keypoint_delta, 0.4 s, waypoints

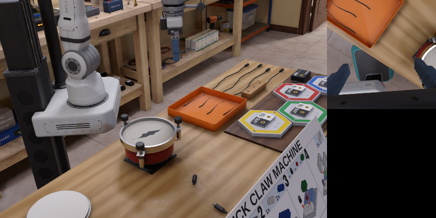R 19 400 1127, 0 100 0, 1 0 -100, 110. Base. Camera 673, -3 48 88, 100 5 0

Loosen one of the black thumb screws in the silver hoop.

R503501498497500501500501501 B505501370
